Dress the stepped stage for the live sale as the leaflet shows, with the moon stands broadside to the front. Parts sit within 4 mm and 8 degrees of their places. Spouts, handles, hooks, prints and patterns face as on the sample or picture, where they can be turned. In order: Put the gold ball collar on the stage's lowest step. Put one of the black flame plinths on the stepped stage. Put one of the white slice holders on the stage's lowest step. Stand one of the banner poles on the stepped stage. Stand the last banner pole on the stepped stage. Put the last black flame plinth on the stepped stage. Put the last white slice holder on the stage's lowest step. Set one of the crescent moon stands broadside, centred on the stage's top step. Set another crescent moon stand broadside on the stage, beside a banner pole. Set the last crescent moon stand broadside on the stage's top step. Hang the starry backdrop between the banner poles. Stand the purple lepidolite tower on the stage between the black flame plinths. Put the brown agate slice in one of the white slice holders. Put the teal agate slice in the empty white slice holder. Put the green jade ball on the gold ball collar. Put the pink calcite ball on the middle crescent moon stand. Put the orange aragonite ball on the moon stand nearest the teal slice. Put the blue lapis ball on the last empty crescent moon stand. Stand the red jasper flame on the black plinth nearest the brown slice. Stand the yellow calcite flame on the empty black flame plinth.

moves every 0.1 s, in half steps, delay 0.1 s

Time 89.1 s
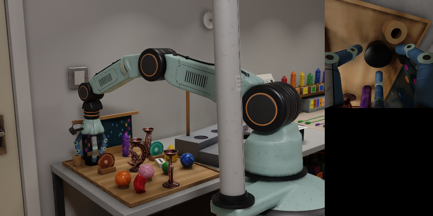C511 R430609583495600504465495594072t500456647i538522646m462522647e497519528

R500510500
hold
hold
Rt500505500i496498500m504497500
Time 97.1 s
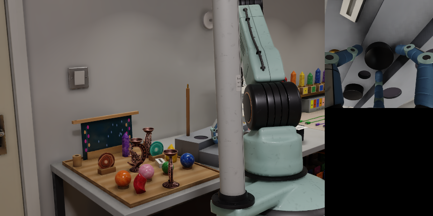C511 R563599599495600501422495562071t500457646i537522646m462522646e564477537

R477476488500516500500t500505500i496498500m504498500
R465476480500526498500
R454474473500530498500t500505500i496498500m504498500
R448476470498532500500t500505500i496498500m504497500
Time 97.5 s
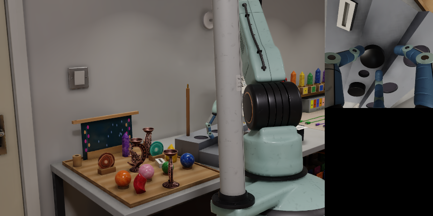C511 R557594596496600502432496573064t500461647i535520646m465520646e561473532

R446474470498536500500t500505500i496497500m504497500
R446474470500536500500t500505500m504497500
R446474468500536500500t500505500i497498500m504498500
R448474470498536498500t500505500i497498500m504498500
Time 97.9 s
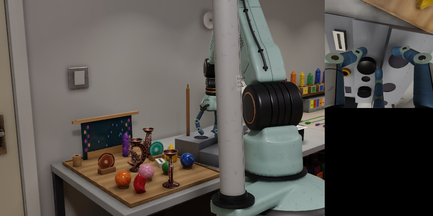C511 R544588588497600503457496590052t500467646i530518646m470517646e555466523

R446476472498536500500t500505500i497498500m504498500
R444478472498536500500t500505500i497498500m504498500
R442482472498534500500t500505500i497498500m504498500
R440486472498536500500t500505500i497498500m504498500
